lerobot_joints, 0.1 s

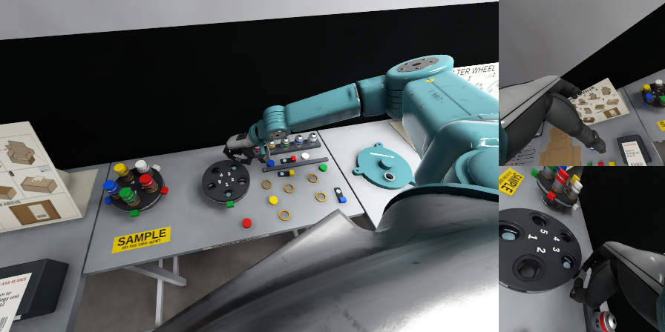R joints 78 56 -107 104 53 -28 32, 473 -219 58, 0 2 -100, 81 59 2, 7, tips 18 31 107, 18 61 108, 6 45 62. L joints 108 57 -49 97 80 -112 33, 446 351 529, 0 0 -100, -100 0 0, 96, tips 15 12 123, 21 -106 124, 4 -106 125. Torso joints 391. Base. Head -31 54. Camera 105 -38 588, 51 -31 -81, -52 -85 0
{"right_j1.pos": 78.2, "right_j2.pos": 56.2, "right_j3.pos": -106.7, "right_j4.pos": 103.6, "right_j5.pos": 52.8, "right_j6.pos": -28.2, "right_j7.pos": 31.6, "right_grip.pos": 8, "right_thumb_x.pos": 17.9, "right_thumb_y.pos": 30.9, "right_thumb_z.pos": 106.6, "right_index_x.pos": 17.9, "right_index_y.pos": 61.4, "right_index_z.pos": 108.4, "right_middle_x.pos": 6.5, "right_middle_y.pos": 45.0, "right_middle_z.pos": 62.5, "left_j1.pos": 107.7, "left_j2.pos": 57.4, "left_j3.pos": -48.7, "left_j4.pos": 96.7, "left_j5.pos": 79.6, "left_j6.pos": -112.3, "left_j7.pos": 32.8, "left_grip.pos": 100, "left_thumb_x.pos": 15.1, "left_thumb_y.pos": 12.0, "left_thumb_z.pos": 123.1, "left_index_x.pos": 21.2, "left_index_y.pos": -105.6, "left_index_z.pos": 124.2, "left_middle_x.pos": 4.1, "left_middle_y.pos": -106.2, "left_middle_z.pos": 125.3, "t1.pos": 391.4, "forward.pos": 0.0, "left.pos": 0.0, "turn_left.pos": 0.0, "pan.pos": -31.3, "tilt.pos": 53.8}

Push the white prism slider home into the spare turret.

{"right_j1.pos": 77.6, "right_j2.pos": 56.1, "right_j3.pos": -106.1, "right_j4.pos": 104.5, "right_j5.pos": 51.1, "right_j6.pos": -29.0, "right_j7.pos": 33.2, "right_grip.pos": 0, "right_thumb_x.pos": 17.7, "right_thumb_y.pos": 38.8, "right_thumb_z.pos": 102.5, "right_index_x.pos": 20.0, "right_index_y.pos": 50.3, "right_index_z.pos": 102.8, "right_middle_x.pos": 6.5, "right_middle_y.pos": 45.0, "right_middle_z.pos": 62.4, "left_j1.pos": 107.7, "left_j2.pos": 57.4, "left_j3.pos": -48.7, "left_j4.pos": 96.7, "left_j5.pos": 79.6, "left_j6.pos": -112.3, "left_j7.pos": 32.8, "left_grip.pos": 100, "left_thumb_x.pos": 15.1, "left_thumb_y.pos": 12.0, "left_thumb_z.pos": 123.1, "left_index_x.pos": 21.2, "left_index_y.pos": -105.6, "left_index_z.pos": 124.2, "left_middle_x.pos": 4.1, "left_middle_y.pos": -106.2, "left_middle_z.pos": 125.3, "t1.pos": 391.4, "forward.pos": -0.2, "left.pos": -0.1, "turn_left.pos": 0.0, "pan.pos": -31.1, "tilt.pos": 53.8}
